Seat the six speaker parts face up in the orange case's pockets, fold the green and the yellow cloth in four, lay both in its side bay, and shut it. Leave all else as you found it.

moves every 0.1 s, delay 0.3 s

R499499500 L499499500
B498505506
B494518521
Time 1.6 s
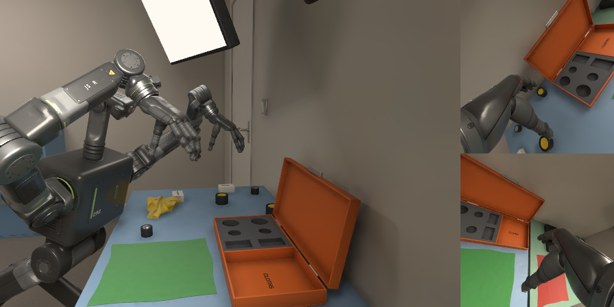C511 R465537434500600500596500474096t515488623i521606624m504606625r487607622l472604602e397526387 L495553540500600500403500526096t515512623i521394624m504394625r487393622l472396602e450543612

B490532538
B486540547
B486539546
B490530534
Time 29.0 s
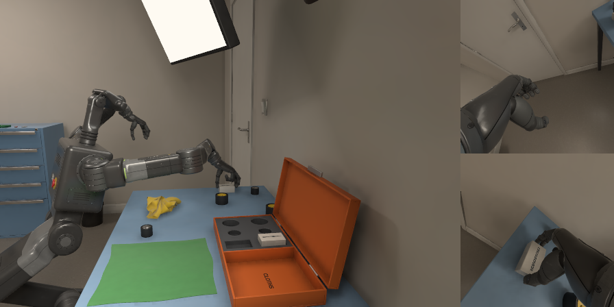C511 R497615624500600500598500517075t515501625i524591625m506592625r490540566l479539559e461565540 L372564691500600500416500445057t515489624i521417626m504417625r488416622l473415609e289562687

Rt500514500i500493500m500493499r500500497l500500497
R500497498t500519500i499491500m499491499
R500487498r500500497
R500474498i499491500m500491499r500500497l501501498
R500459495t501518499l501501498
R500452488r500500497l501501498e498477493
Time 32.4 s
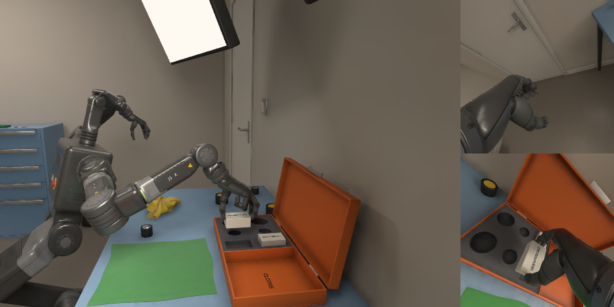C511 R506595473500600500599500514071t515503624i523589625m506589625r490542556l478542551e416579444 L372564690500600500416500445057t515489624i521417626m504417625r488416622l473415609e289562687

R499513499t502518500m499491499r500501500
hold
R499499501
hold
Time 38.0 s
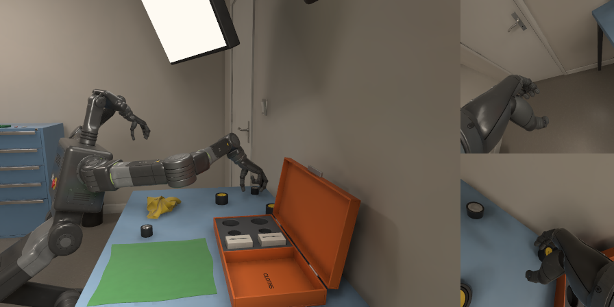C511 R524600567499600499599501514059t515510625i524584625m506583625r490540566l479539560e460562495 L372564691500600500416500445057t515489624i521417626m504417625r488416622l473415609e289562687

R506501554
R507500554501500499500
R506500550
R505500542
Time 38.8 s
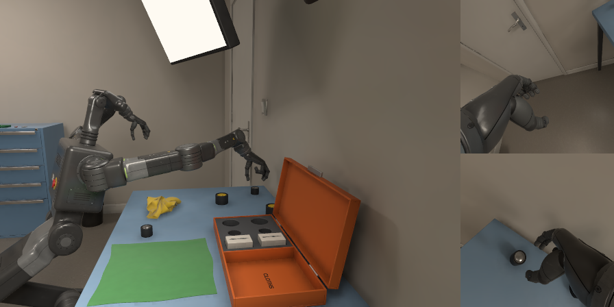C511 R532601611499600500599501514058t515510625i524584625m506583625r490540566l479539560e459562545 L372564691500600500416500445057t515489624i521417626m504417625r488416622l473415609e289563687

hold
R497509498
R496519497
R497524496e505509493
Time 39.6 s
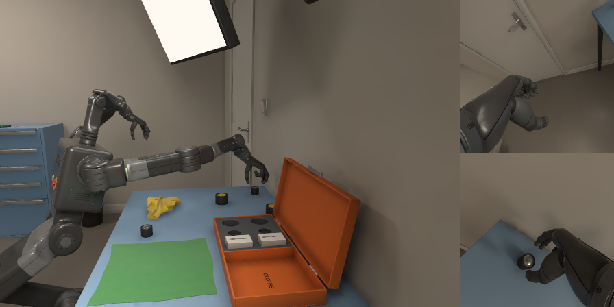C511 R532610614500600500599500514058t515510625i524584625m506583625r490540566l479539560e459566547 L372564691500600500416500445057t515489624i521417626m504417625r488416622l473415609e289562687

hold
hold
Rt500502500i500497500m500497500
R500499498t500508500i500491500m500492500
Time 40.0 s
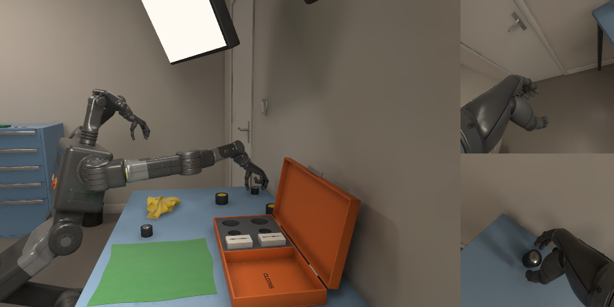C511 R532615614500600500599500514058t515510625i524584625m506583625r490540566l479539560e459568547 L372564691500600500416500445057t515489624i521417626m504417625r488416622l473415609e289563687

Rt500512500i500488500m500488500
Rt500511500i500488500m501488500
Rt500510500i500495500m501495500
Rt500499500i500499500m500496500
Rt500505499i499497499m500498499r500500499
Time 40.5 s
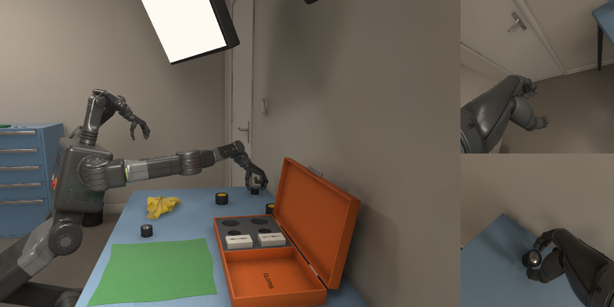C511 R532615614500600500599500514044t515517625i524576625m506576625r490540566l479539560e460568546 L372564691500600500416500445057t515489624i521417626m504417625r488416622l473415609e289562687

Rt501511497i499493498m499495498r500500497l500500498
R499497499t501518496i499491498m500493497
R499488499t501516496r500500497l501500497
R499476498t501517496i499490498m500492498r500500497
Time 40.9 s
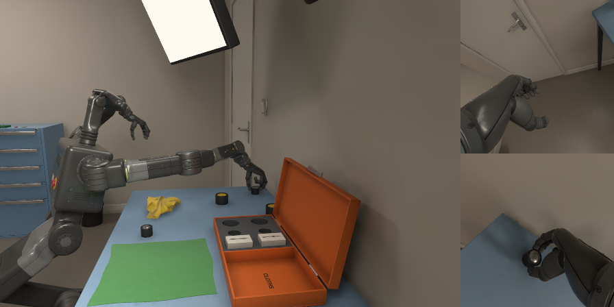C511 R532615614500600500599500514036t515520625i524571625m506570625r491540566l479539560e460568546 L372564691500600500416500445057t515489624i521417626m504417625r488416622l473415609e289562687

R499461495t502517496l501501497
R499453490r499500497
R497461474r499500497l500500498e506480475
R495476457l500500498e512485450
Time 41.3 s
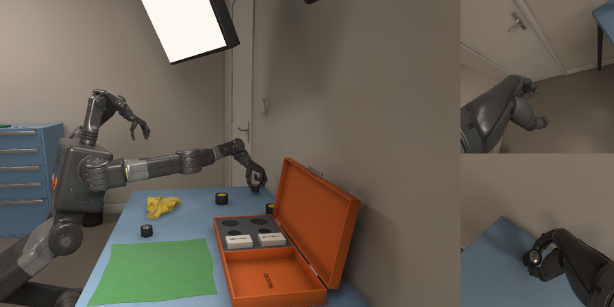C511 R532608614500600500599500514033t515522624i524571625m506570625r491540562l480539556e459564546 L372564691500600500416500445057t515489624i521417626m504417625r488416622l473415609e289563687

R494489446r500501497l500500498e513492439
R493496444
R493499443
R493499444r500501499l500501499
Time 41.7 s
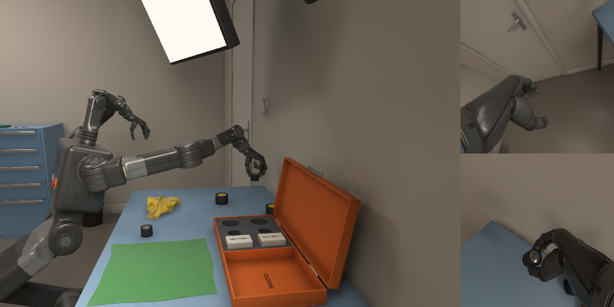C511 R530594602501600500599499514033t515522624i524570625m506569625r490540559l479540553e462557528 L372564691500600500416500445057t515489624i521417626m504417625r488416622l473415609e289562687

R493500444
R493500443
R493499443r499501499l500501499e489503450
R493499444
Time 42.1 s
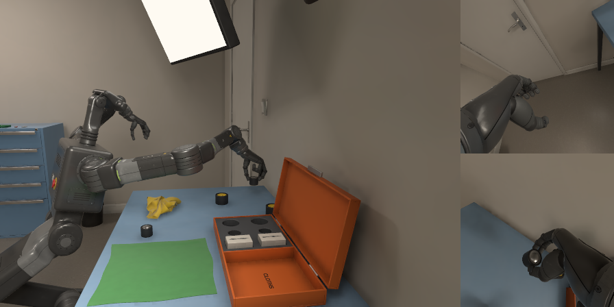C511 R527594582501600500599499514033t515522624i524570625m506569625r490541557l479540552e462558509 L372564691500600500416500445057t515489624i521417626m504417625r488416622l473415609e289563687

R493499445
R494499445
R496499444
R498499444
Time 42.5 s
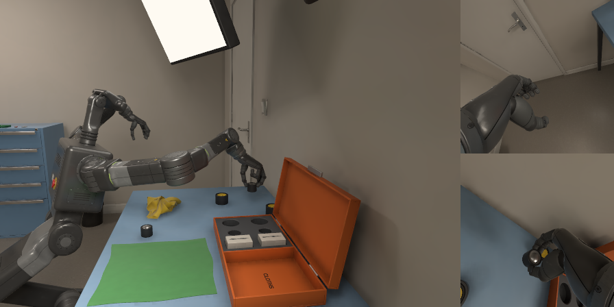C511 R522594555500600500599499514033t515522624i524570625m506569625r490542556l478541551e455561483 L372564691500600500416500445057t515489624i521417626m504417625r488416622l473415609e289562687

R503498446
R507499446
R512499447
R515499446
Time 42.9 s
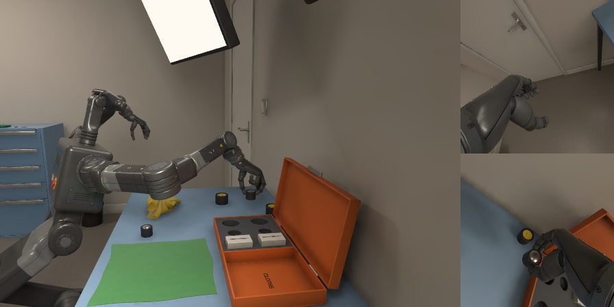C511 R520594532500600500599500514033t515522624i524570625m506569625r489542556l478541551e446566467 L372564691500600500416500445057t515489624i521417626m504417625r488416622l473415609e289562687

R516499448
R516500449
R513507458
R510514468
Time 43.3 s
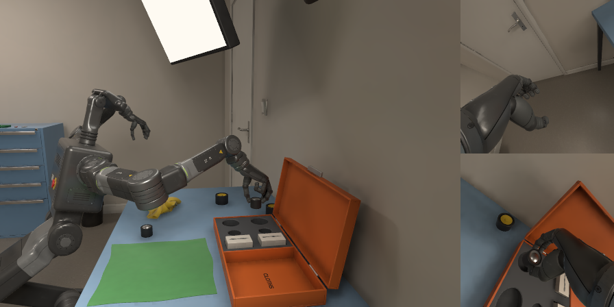C511 R524594512500600500599500514033t515522624i524570625m506569625r489542556l478541551e441569461 L372564691500600500416500445057t515489624i521417626m504417625r488416622l473415609e289562687

R505519482
R501519493
R499511500
R499503500
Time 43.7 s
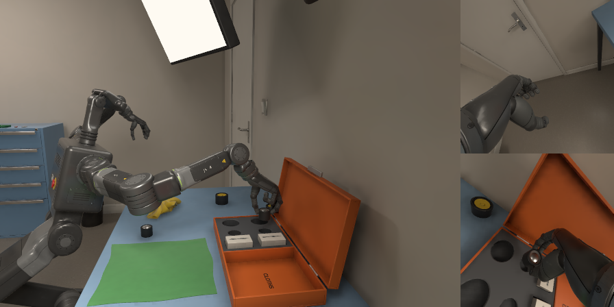C511 R530598493500600501599500514033t515522624i524570625m506569625r489542556l478541551e437571458 L372564690500600500416500445057t515489624i521417626m504417625r488416622l473415609e289562687

R499499500
hold
hold
hold
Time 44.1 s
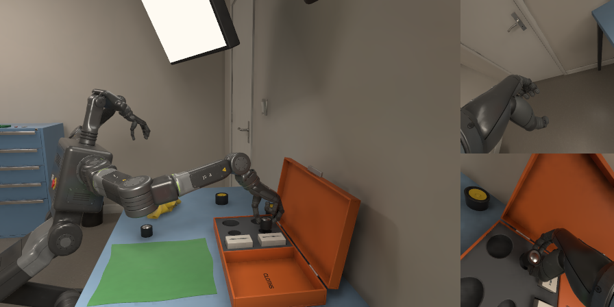C511 R530604491500600500599500514033t515522624i524570625m506569625r489542556l478541551e436572457 L372564690500600500416500445057t515489624i521417626m504417625r488416622l473415609e289562687

R498498501
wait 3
R499499500
R499501500
R499503499
R499504499
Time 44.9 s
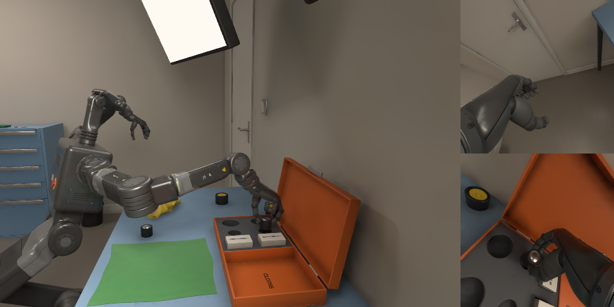C511 R530604492500600500599500514033t515522624i524570625m506569625r489542556l478541551e436572457 L372564690500600500416500445057t515489624i521417626m504417625r488416622l473415609e289562687

R499504500
R499504500
R499504500
R499504500
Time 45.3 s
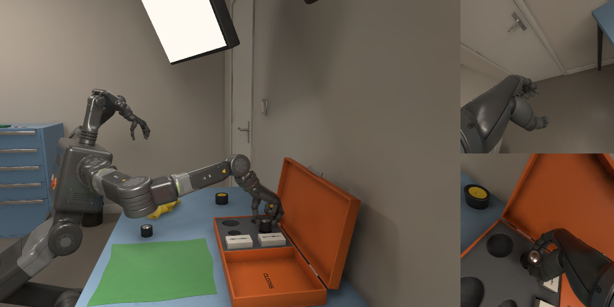C511 R530606491500600500599500514033t515522624i524570625m506569625r489542556l478541551e435572456 L372564690500600500416500445057t515489624i521417626m504417625r488416622l473415609e289562687

R499503500
R499503500
R499504500
R499504500
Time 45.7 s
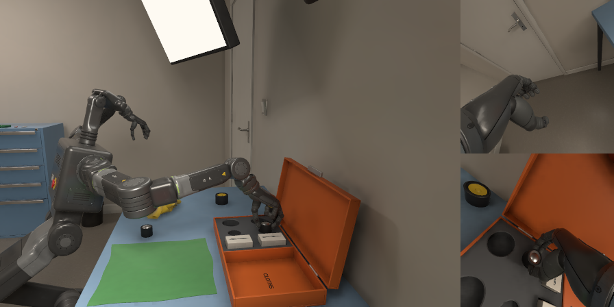C511 R530608491500600500599500514033t515522624i524570625m506569625r489542556l478541551e435572456 L372564690500600500416500445057t515489624i521417626m504417625r488416622l473415609e289562687

R499503500
hold
hold
R499500500
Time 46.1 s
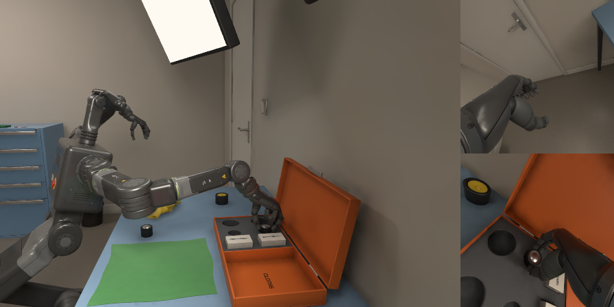C511 R530610491500600500599500514033t515522624i524570625m506569625r489542556l478541551e435573456 L372564690500600500416500445057t515489624i521417626m504417625r488416622l473415609e289562687

hold
R499499500
hold
hold
hold
R499498500
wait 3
R499499500t502512498i499493499m500494498r500501500
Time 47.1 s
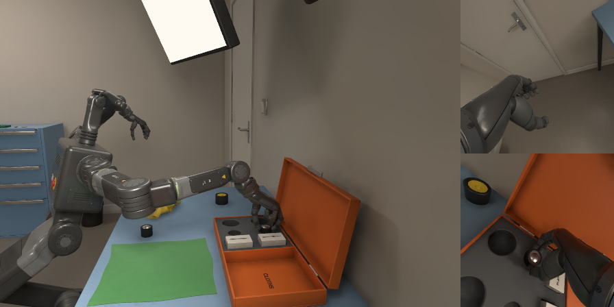C511 R530610491500600500599500514033t515522624i524570625m506569625r489542556l478541551e435573456 L372564690500600500416500445057t515489624i521417626m504417625r488416622l473415609e289562687

Rt501503500i500498500m500498500r500501500
Rt500499500i500501500m500501500r500499500
Rt500499500i500502500m500502500r500499500
Rt500499500i500502500m500502500
Rt500498500i500503500m500503500
Rt500494500i500505500m500507500r500500502l500499501
Rt500495500i500505500r500500504l500499503
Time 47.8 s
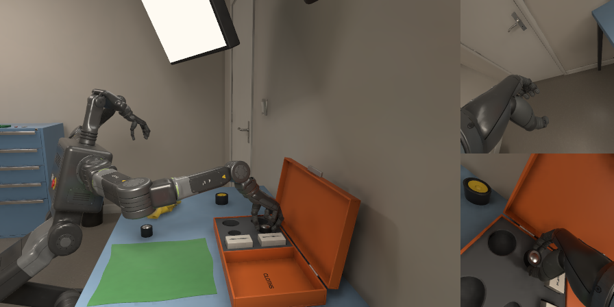C511 R530610492500600500599500514037t515520625i524572625m506571625r490542556l478541551e435573456 L372564691500600500416500445057t515489624i521417626m504417625r488416622l473415609e289562687

Rt500497500r500499503l501497504
Rr500499506l501499505
R499495500t500501500r500500504
R498483500r500500504l501500503
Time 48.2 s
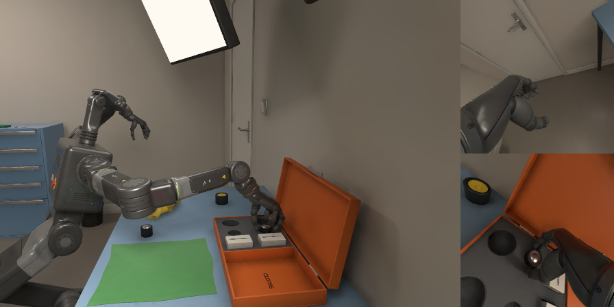C511 R530610492500600500599500514048t515515625i524577625m506577625r490542559l478540553e435573456 L372564690500600500416500445057t515489624i521417626m504417625r488416622l473415609e289562687

R494471500500499500500t500498500i500503500m500503500l500500502
R484468501500495500500t500495500i500505500m500505500r500500502l500500502
R473474502500490500500m500505500r500500502
R463485501500486500500
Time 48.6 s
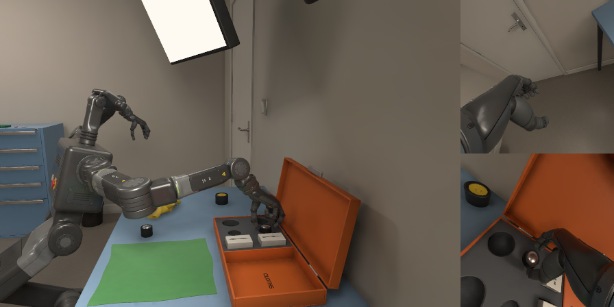C511 R530606492500600500599500514048t515515625i524578625m506578625r490541564l479539557e435572456 L372564690500600500416500445057t515489624i521417626m504417625r488416622l473415609e289562687

R456495501500483500500r500499501
R453500502500481500500
R452502503500481501500
R452502503500481501500e472510484
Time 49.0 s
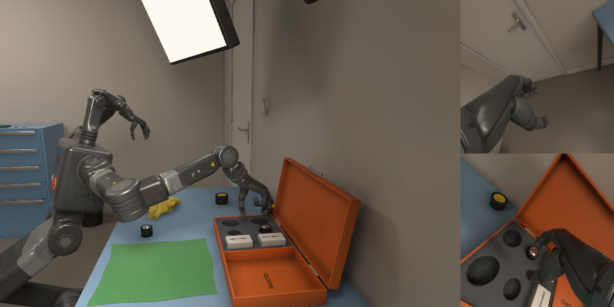C511 R517597493501600500595499530057t515511625i524583625m506583625r490541566l478539559e430573452 L372564690500600500416500445057t515489624i521417626m504417625r488416622l473415609e289562687

R452501502500482501500e472512486
R452501502501481501500e472512488
R452502502501481501500e473511490
R452502503500481501500e473510491
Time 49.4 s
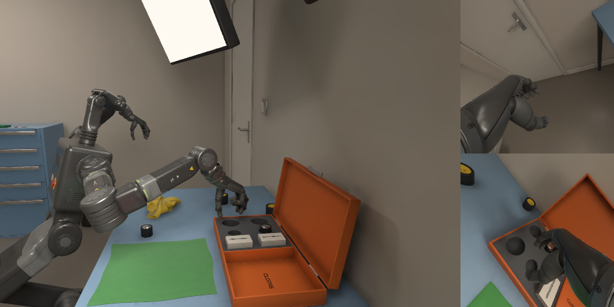C511 R498598495501600500584500554058t515510625i524583625m506583625r490540566l478539559e417576445 L372564690500600500416500445057t515489624i521417626m504417625r488416622l473415609e289562687

R452502503500481501500e473511492
R452501503500481501500e475511494
R452502502500481501500e475513495
R452502502500482501500
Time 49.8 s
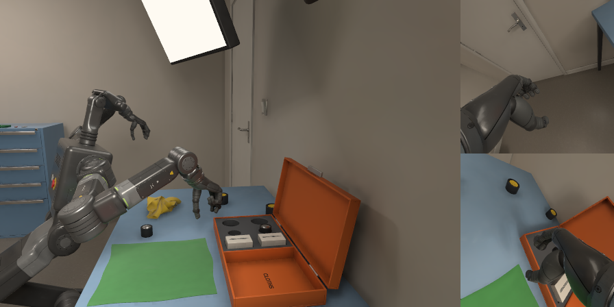C511 R475599497501600500564500577058t515510625i524583625m506583625r490540566l478539559e402583440 L372564690500600500416500445057t515489624i521417626m504417625r488416622l473415609e289562687

R452502503501482501500
R453502503501481501500
R453501503500481501500e479514500
R453501503500481501500e480515500
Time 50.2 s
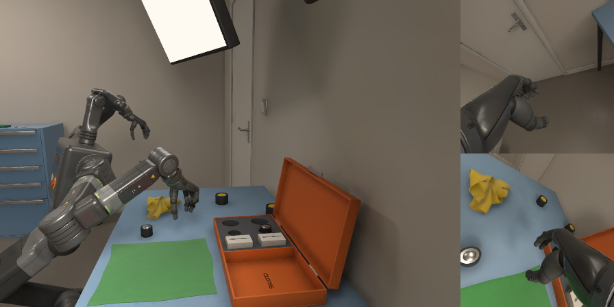C511 R457600498501600500544500590058t515510625i524583625m506583625r490540566l478539559e393587439 L372564690500600500416500445057t515489624i521417626m504417625r488416622l473415609e289562687

R454502502500482501500e481513502
R460502502500484501500
R471501502500488501500
R484500501500493501500
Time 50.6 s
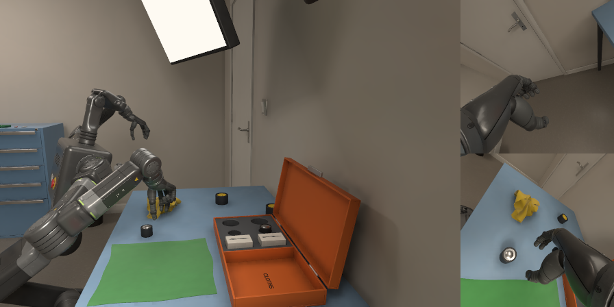C511 R437601500501600500518500598058t515510625i524583625m506583625r490540566l478539559e384592439 L372564690500600500416500445057t515489624i521417626m504417625r488416622l473415609e289562687

hold
hold
hold
hold
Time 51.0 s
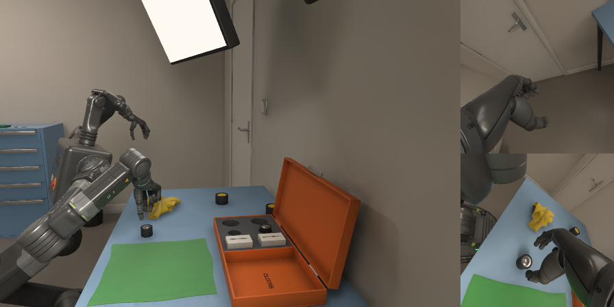C511 R427601501501600500503500600058t515510625i524583625m506583625r490540566l478539559e378595440 L372564690500600500416500445057t515489624i521417626m504417625r488416622l473415609e289563687

hold
R501500500
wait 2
R501501500
R502510501
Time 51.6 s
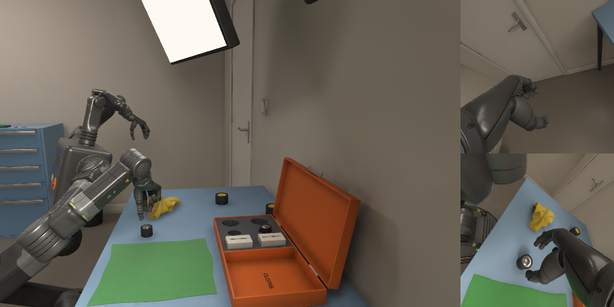C511 R427601501500600500503500600058t515510625i524583625m506583625r490540566l478539559e378595440 L372564690500600500416500445057t515489624i521417626m504417625r488416622l473415609e289563687

R504519501
R503524501e489508503
R502523501e490508503
R501519501e491508503
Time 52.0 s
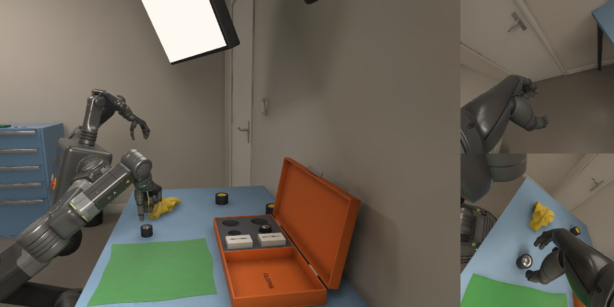C511 R428605502500600500503500600058t515510625i524583625m506583625r490540566l478539559e376596440 L372564690500600500416500445057t515489624i521417626m504417625r488416622l473415609e289563687

R500514500
R500507500
hold
hold
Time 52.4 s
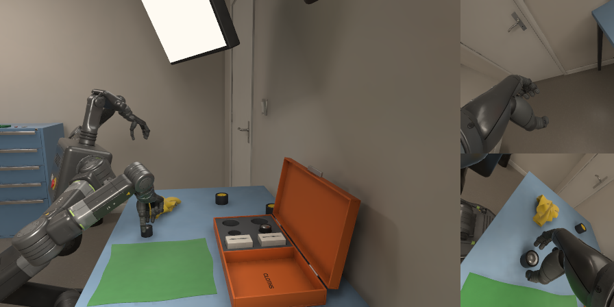C511 R429613502500600500503500600058t515510625i524583625m506583625r490540566l478539559e374598441 L372564690500600500416500445057t515489624i521417626m504417625r488416622l473415609e289562687

Rt500503500i500497500m500497500
Rt500508500i500492500m500492500
Rt500512500i500488500m500488500
Rt500511500i500488500m500488500
Rt500509500i499495500m500495500
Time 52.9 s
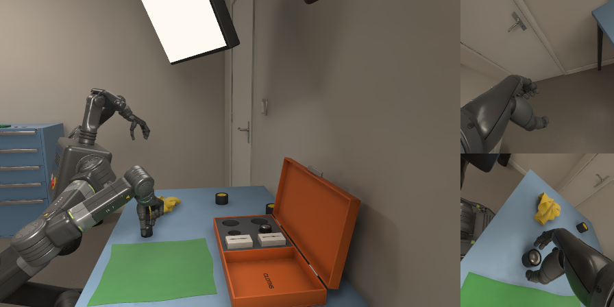C511 R429615502500600500503500600057t515511625i524582625m506583625r490540566l478539559e372599442 L372564690500600500416500445057t515489624i521417626m504417625r488416622l473415609e289562687

Rt500498500i499500500m500495500
Rt500505499i499496499m500498499r500500499
Rt501511497i499492498m500495498r500500497l501500498
R500498500t501513497m500497498
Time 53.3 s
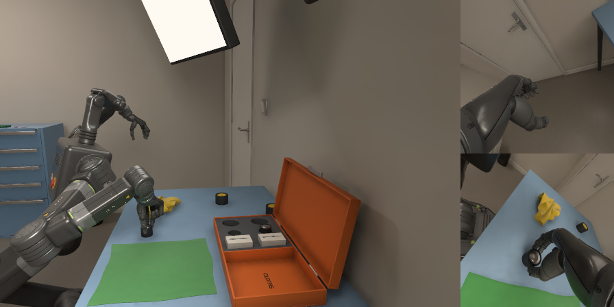C511 R429615502500600500503500600035t515521625i524572626m506571625r490540566l478539559e372599441 L372564690500600500416500445057t515489624i521417626m504417625r488416622l473415609e289562687

R500490500t501513498i499492499m500495499r500500497l501501497
R501479500t501512498r500500497
R503464500500500501500l500500498e523489495
R506456499500501501500t501513497i499491498m500495498r500500497l500500498e530485495
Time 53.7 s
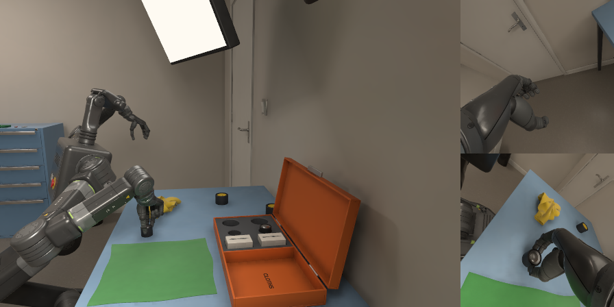C511 R429615502500600500503500600033t515522624i524571625m506569625r490540564l479539558e372599442 L372564690500600500416500445057t515489624i521417626m504417625r488416622l473415609e289562687

R517462498500506500500t501515497m500494498l500500498e530484497
R529474496500511500500t501517496i499490497r500501497l500501498
R539487494500515501500t501518496m500493498r500501497l500501498
R546495494500517500500l500501498
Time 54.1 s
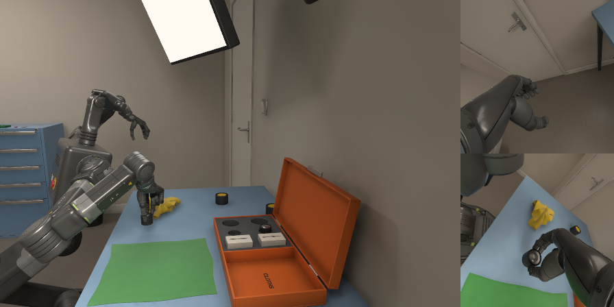C511 R430601501500600500504500600033t515522624i524570626m506569625r490540561l479540555e381595440 L372564690500600500416500445057t515489624i521417626m504417625r488416622l473415609e289563687

R548499494500518499500i499490498r500501498l500501498
R549500493500518499500e520492502
R550500493500518500500
R550499493500518499500t502517496r500502499
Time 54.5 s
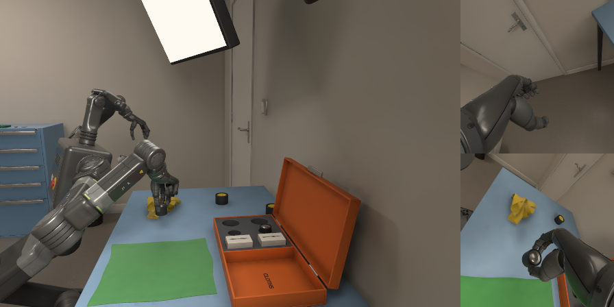C511 R445594499499600500524500597032t514522624i524570625m506569625r490541558l478541552e390588439 L372564690500600500416500445057t515489624i521417626m504417625r488416622l473415609e289562687

R550500493500519499500
R550499493499519499500
R549499493499518499500
R549499493500518499500
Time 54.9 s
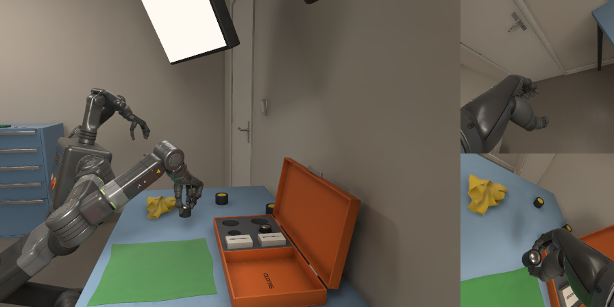C511 R468594494499600501551500586032t514522624i524570626m507569625r490542556l478542551e401582440 L372564690500600500416500445057t515489624i521417626m504417625r488416622l473415609e289562687

R548500492500518499500e526495510
R547501493499518499500e525495511
R537507495499514499500
R526515496499510499500
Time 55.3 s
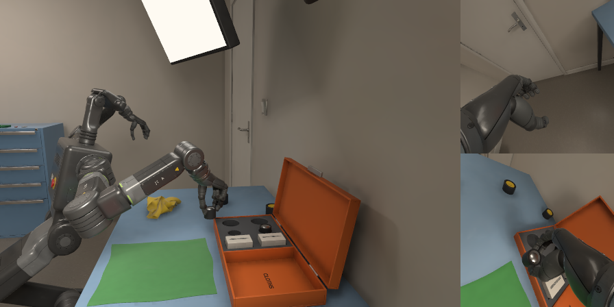C511 R489594491499600501572500569032t514522624i524570626m507569625r490543556l478542551e412578443 L372564690500600500416500445057t515489624i521417626m504417625r488416622l473415609e289562687

R513520497t503517496
R504520499500502499500
R499512500t503515497i499491498m499494498
R498503500500500499500t502512498i499492499m499496499
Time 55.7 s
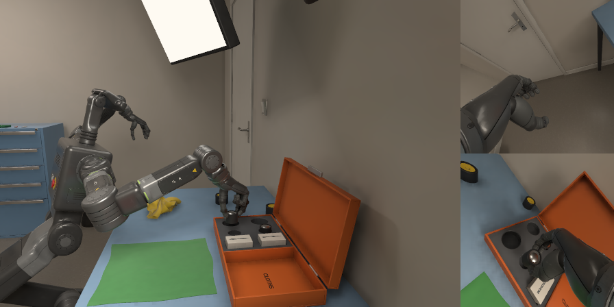C511 R504599488499600500583501555032t515522624i524570626m507569625r490543556l478542551e418576445 L372564690500600500416500445057t515489624i521417626m504417625r488416622l473415609e289562687

hold
Ri499492498
hold
hold
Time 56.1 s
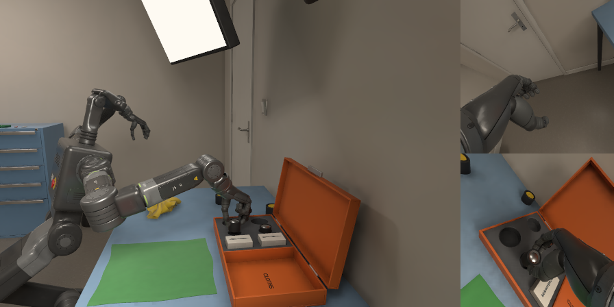C511 R504604488500600500584500555033t516522624i524571626m506568625r490543556l478542551e416576444 L372564690500600500416500445057t515489624i521417626m504417625r488416622l473415609e289562687

hold
R499498500
hold
hold
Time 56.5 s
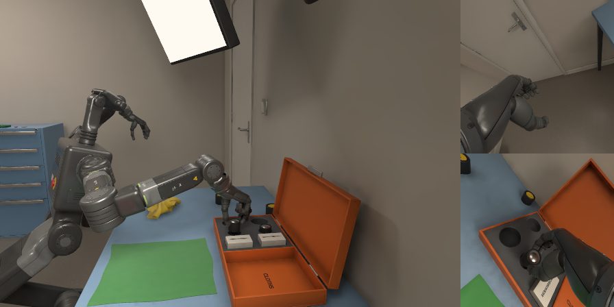C511 R504604488500600500584500555033t516522625i524570626m506568625r490543556l478542551e416576444 L372564690500600500416500445057t515489624i521417626m504417625r488416622l473415609e289562687

R499499499t500512497
R501501498
R502503498
R501504499
R500504499
R499504499
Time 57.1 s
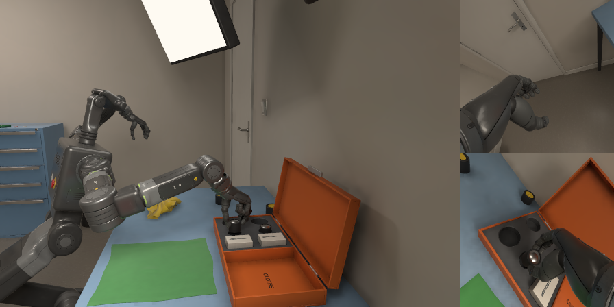C511 R505604487500600500584500555033t515522624i524570626m506568625r490543556l478542551e416576444 L372564690500600500416500445057t515489624i521417626m504417625r488416622l473415609e289562687

R499504500
R499504500
R499506500t501513497i498491498
R500507499t501515497m501496498
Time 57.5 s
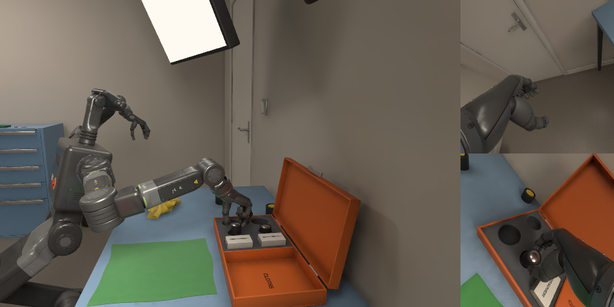C511 R505606487500600500584500555033t515522624i524570626m506568625r490543556l478542551e416576444 L372564690500600500416500445057t515489624i521417626m504417625r488416622l473415609e289562687

R501498499t501516497i498490498
Rt501514497i499491498
R499494500m500496499
hold
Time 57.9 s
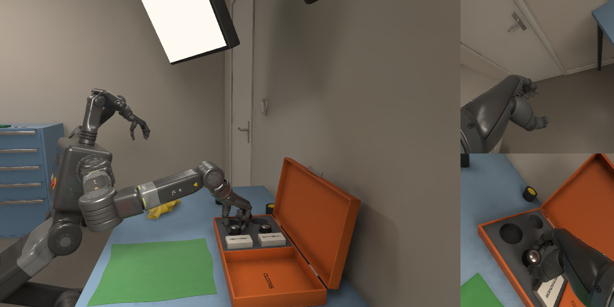C511 R505609487500600500584500555032t515522624i524570625m506568625r490543556l478542551e416576444 L372564691500600500416500445057t515489624i521417626m504417625r488416622l473415609e289562687

hold
hold
Rt501512498m500496499
R499501500
R499503500
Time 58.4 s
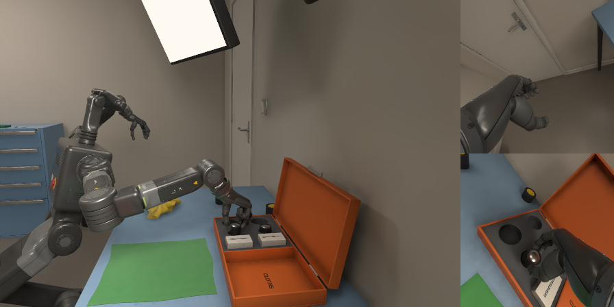C511 R505607487500600500584500555032t515522624i525570626m506568625r490543556l478542551e416576444 L372564690500600500416500445057t515489624i521417626m504417625r488416622l473415609e289562687

R500504500i498492498m500497499
R500504500
R499503500
R499503499
hold
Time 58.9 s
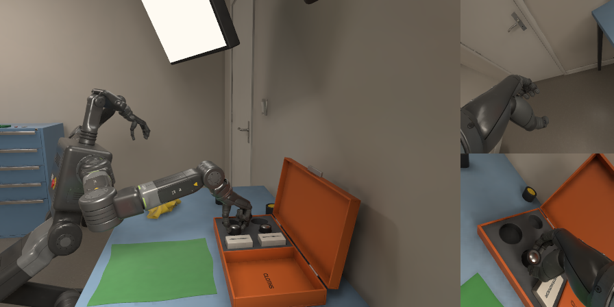C511 R505609487500600500584500555033t515522624i524570625m506568625r490543556l478542551e415576444 L372564690500600500416500445057t515489624i521417626m504417625r488416622l473415609e289562687

hold
hold
Rt500506499i499496499m500498499
Rt500499500i500501500m500501500
